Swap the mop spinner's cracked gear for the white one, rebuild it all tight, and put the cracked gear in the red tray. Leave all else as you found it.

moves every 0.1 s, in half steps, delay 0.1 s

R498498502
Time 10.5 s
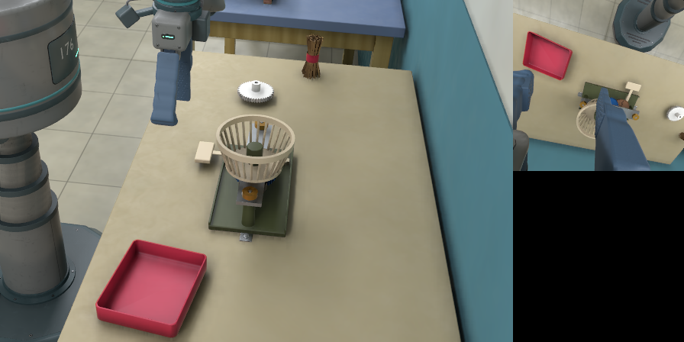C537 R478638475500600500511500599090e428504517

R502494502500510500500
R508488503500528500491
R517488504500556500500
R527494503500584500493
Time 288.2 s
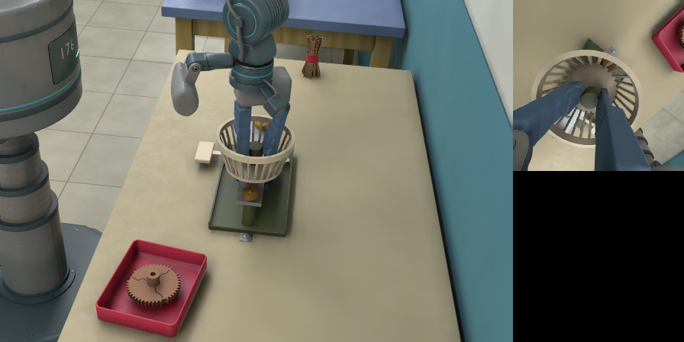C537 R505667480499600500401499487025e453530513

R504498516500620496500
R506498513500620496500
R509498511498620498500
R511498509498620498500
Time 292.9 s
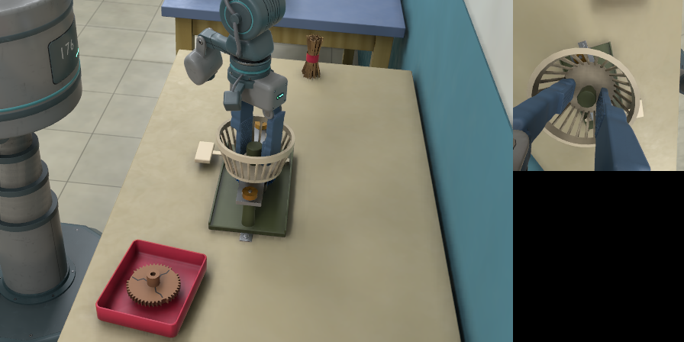C537 R504668482500600500414500551038e453528514

R498496486498386500500
R503498490498418500500
R506500497500454500461
R502498502500480500500
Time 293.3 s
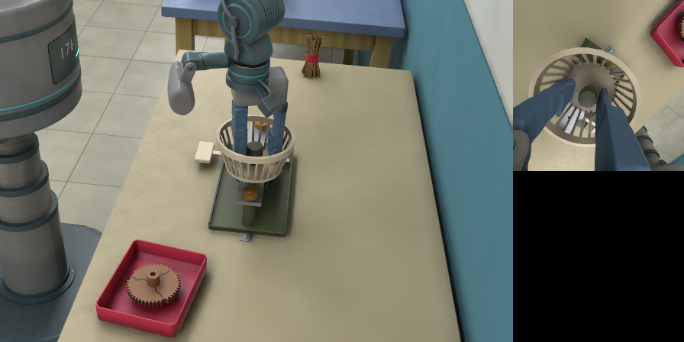C537 R504668479500600500403500476038e453529512

hold
hold
R498496502
hold
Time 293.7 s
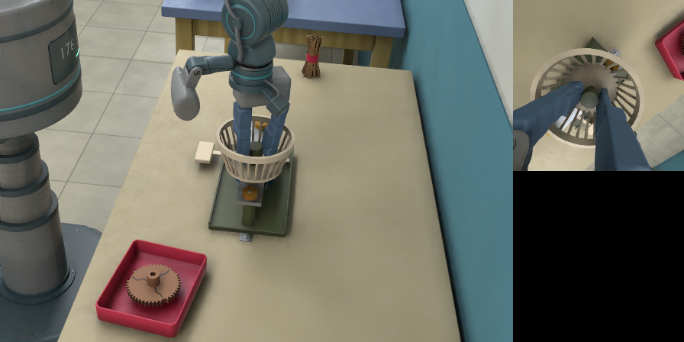C537 R505668479499600500405499467026e453530512

hold
hold
R497496506500538498500
R497496510500576498500
R497496512500600496500
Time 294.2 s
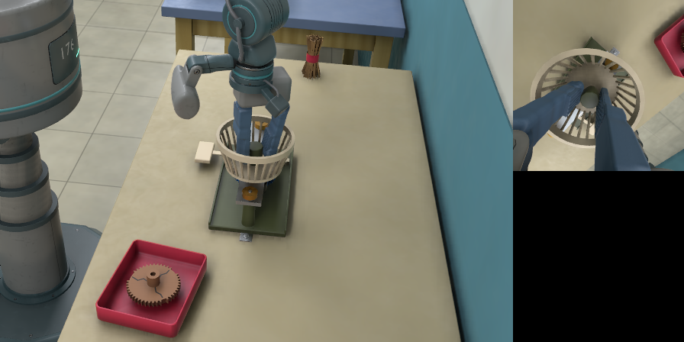C537 R505668480499600500403499477025e453530512

R500496514500612496500
R504496514500620498500
R506496513498620498500
R507496511498620498500
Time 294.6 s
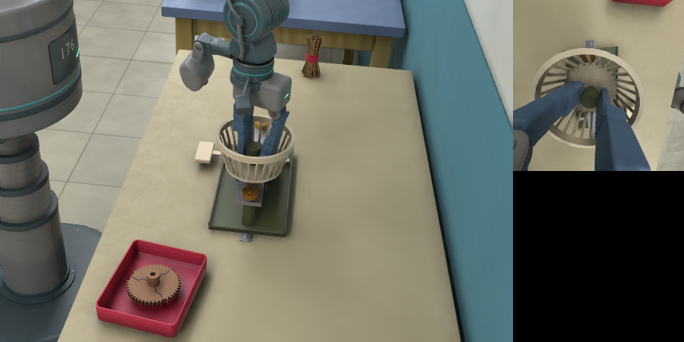C537 R505668482499600500410499545025e454530514

R509496509498620498500
R511496505498620498500
R510496503498620498500
R510496501498620500500
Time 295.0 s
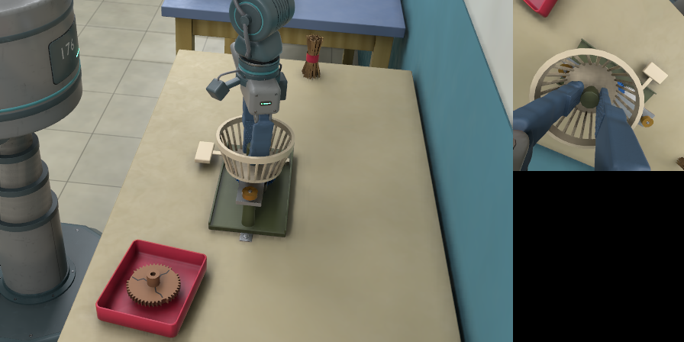C537 R508668484500600501489499599025e455530514

R510496497498620500500
R508496495498620500500
R505496493498620500500
R503496492498620502500
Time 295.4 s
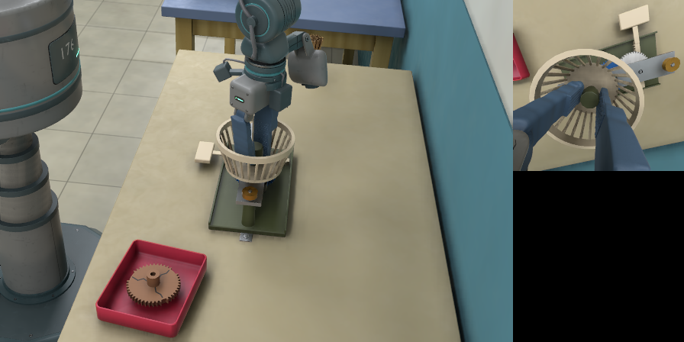C537 R510668483500600501562499578025e455532514

R501496490498620502500
R499496490498620502500
R495496489500620502500
R493496491500622502500
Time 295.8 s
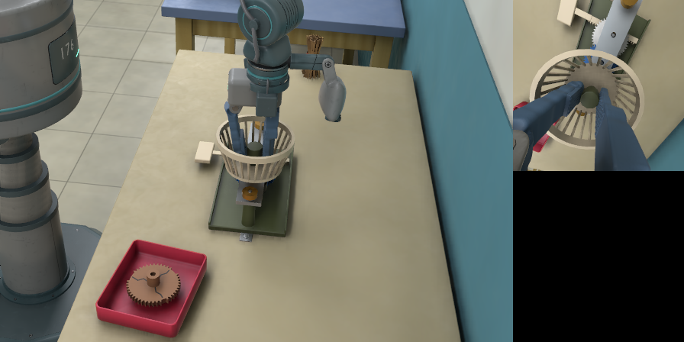C537 R511668480501600500600499490025e455533513

R491496491500620502500
R487496493500620502500
R487496495502614502500
R490496499502584502500
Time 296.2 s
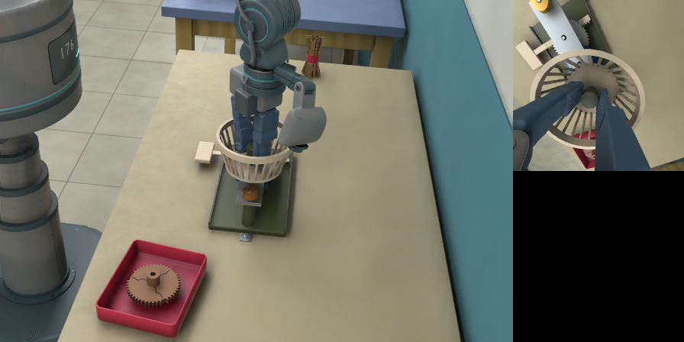C537 R510668478501600500555499416025e455533512

R492496501502550502500
R496496502502524502500
hold
hold
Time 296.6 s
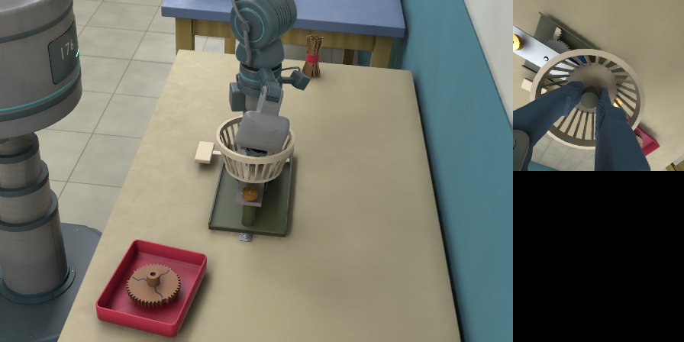C537 R509668477500600499517499401025e454532512

R496496502502518500500
R494496503502532500500
R494496503502540500500
R494496503502538500500
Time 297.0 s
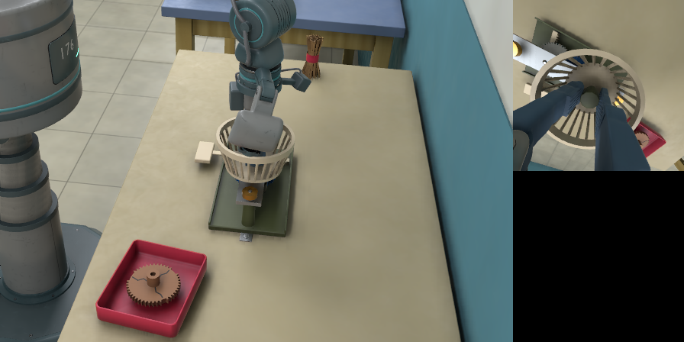C537 R508668477500600499507499400025e454532511

R496496502502526500500
hold
hold
R496496502502520500500
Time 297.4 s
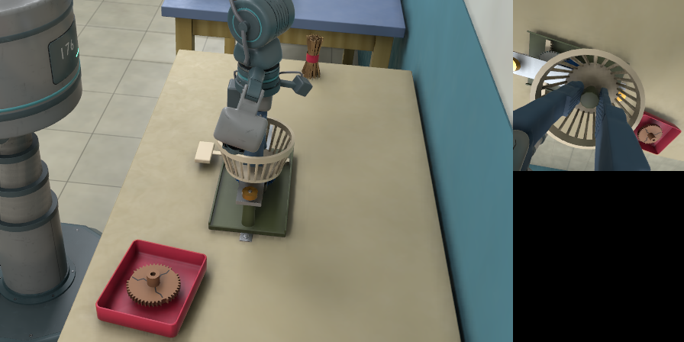C537 R508668477500600499491499400025e454532511

R494496503502534500500
R494496503502540500500
R494496503502538500500
R494496503502528500500
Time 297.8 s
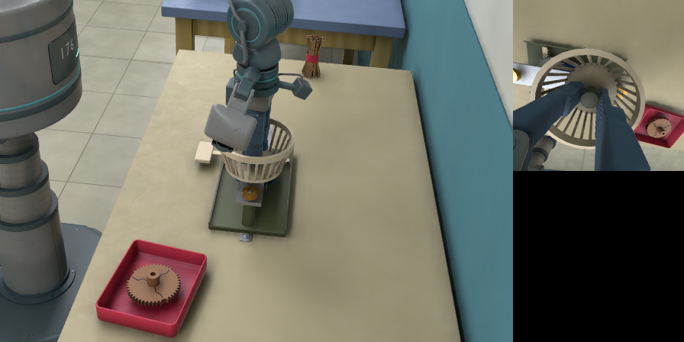C537 R507668477500600499475500403025e454532511

R496496502
hold
hold
R496496502500506500513
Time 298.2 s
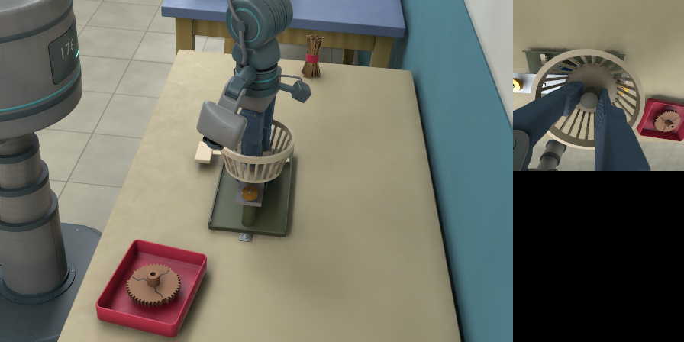C537 R507668477500600500466500406025e453531511

hold
hold
hold
R502496500500482500500
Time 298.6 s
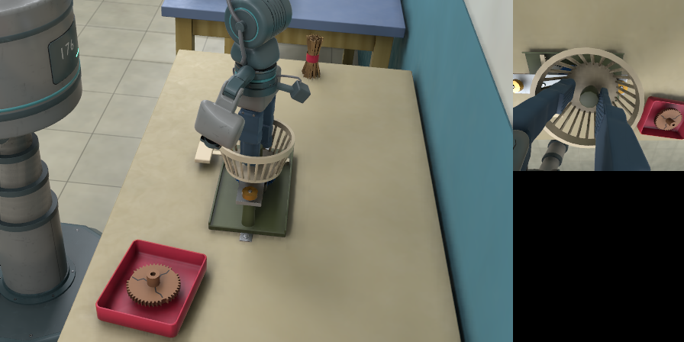C537 R507668477500600500464500407038e453531511

R506496495500444500500
R509496495500412500500
R512498501500392500500
R515496506500382500500
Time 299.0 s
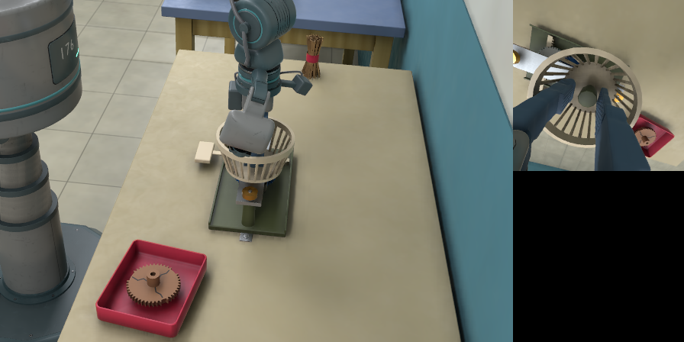C537 R508668476500600500509500400038e454532511

R515496510500380500500
R509498511500400500500
R499498512500436500500
R495498509500468500461
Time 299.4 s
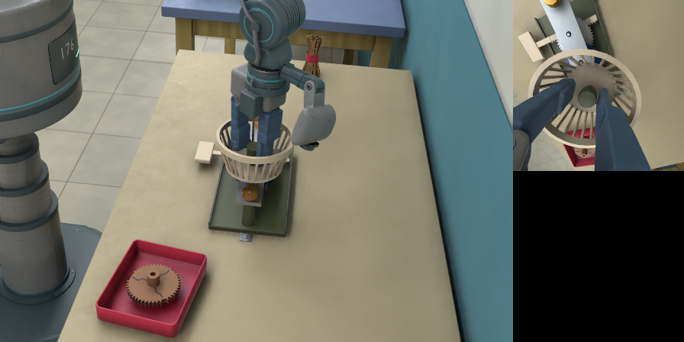C537 R511668478499600500577501436038e455534512

R496496504500488498500
hold
hold
hold
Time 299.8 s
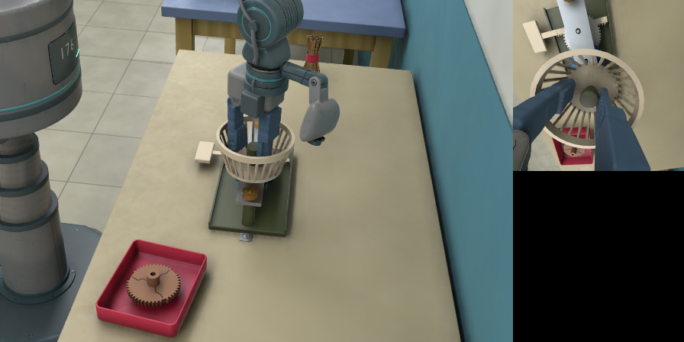C537 R511668478500600500582500443038e455533512

hold
hold
hold
hold
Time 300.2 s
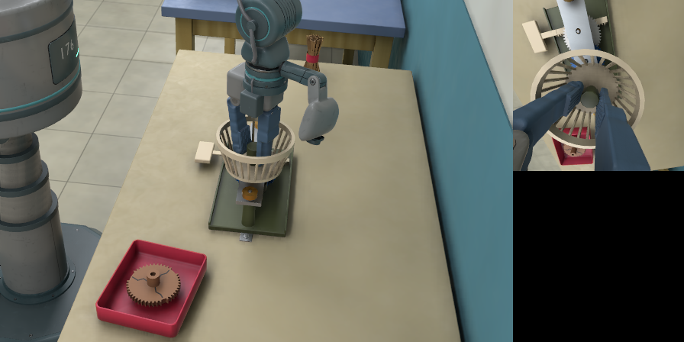C537 R511668478501600500582499443026e455533512

hold
R496496502502520502500
R496496500502538502500
R494496499500552502500
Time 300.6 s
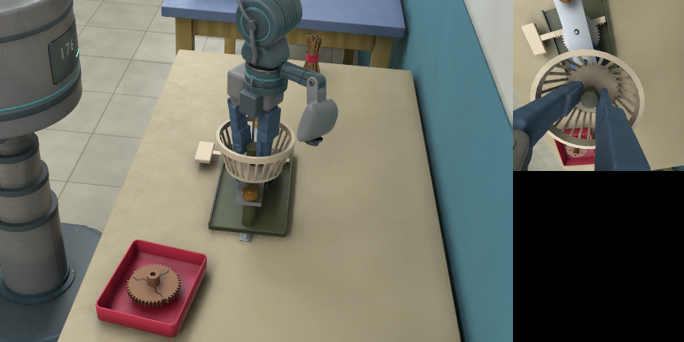C537 R511668478500600500579500438026e455533512

R494498497500552500500
R494498501500536500500
hold
hold
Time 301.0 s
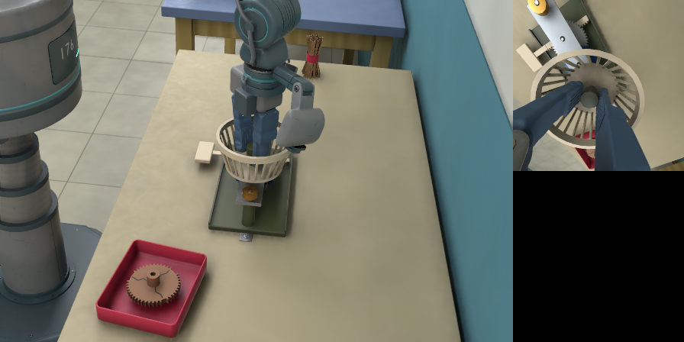C537 R510668478500600500561500421026e455533512

R498496502500508502512
hold
hold
hold
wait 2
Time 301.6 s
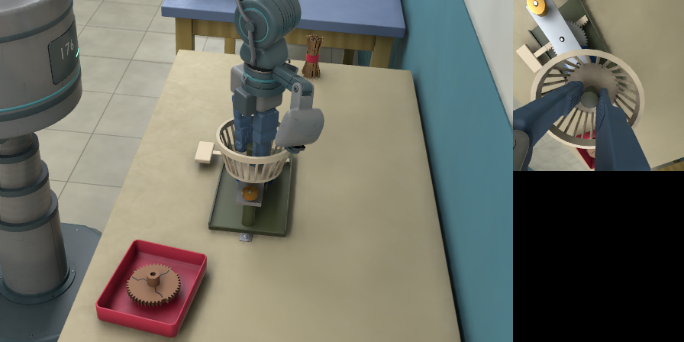C537 R510668478500600500560500420026e455533512

hold
hold
R496496502500502500500
R498494500
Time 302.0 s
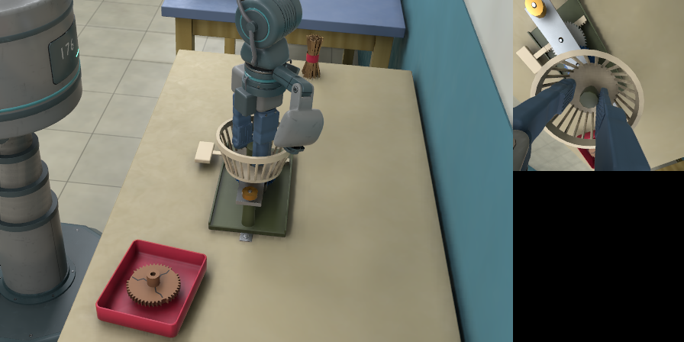C537 R510668478500600500558500419038e455533512

R500486498
R502462498
R500438500
R498414502
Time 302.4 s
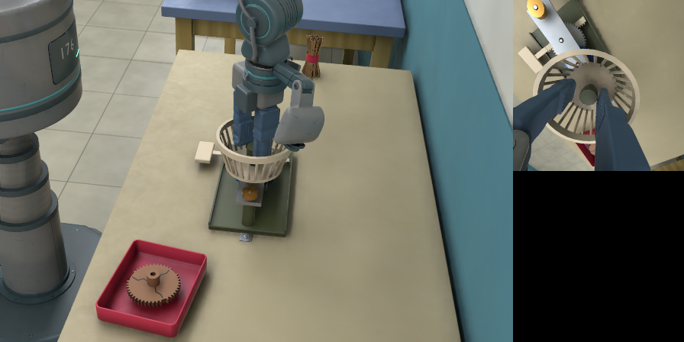C537 R510665477500600500558500419038e454531512

R496404502
R498420502
R498446502
R500474502
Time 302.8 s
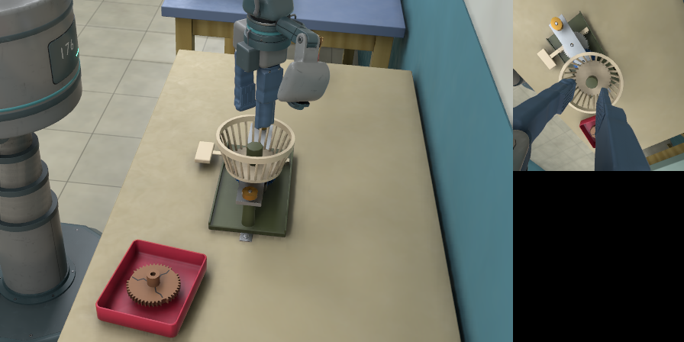C537 R510647477500600500558500419038e448521516

hold
R498498502
hold
hold
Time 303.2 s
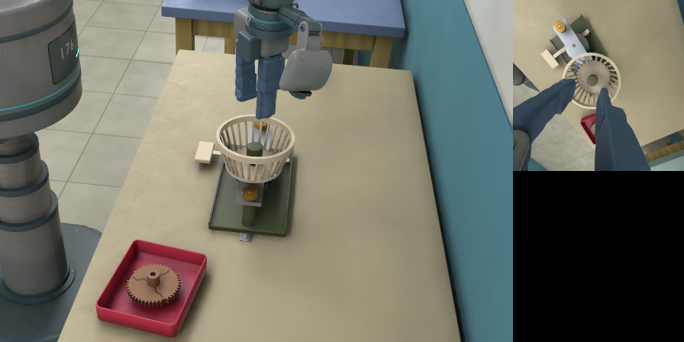C537 R511644477500600500558500419038e447520516

hold
hold
hold
hold
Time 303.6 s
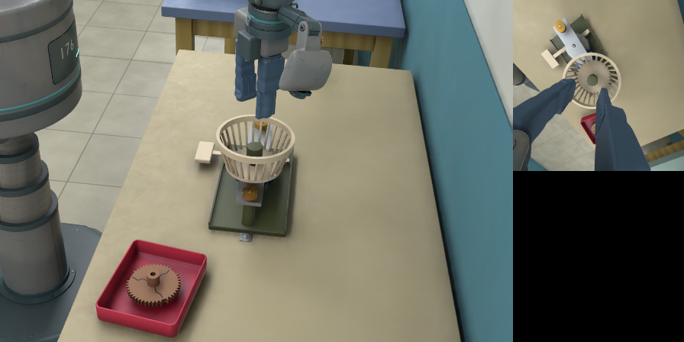C537 R511644477500600500558500419038e447520516

hold
hold
hold
hold
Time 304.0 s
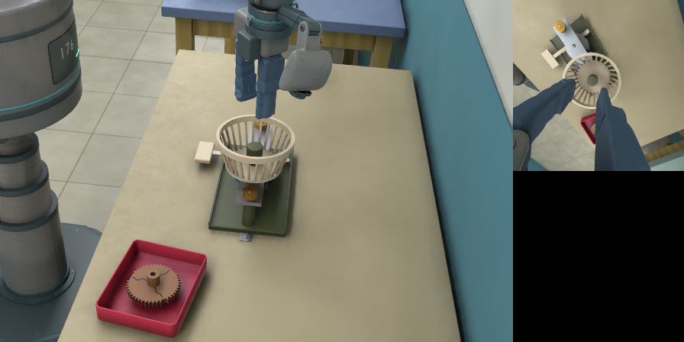C537 R511644477500600500558500419038e447520516

done
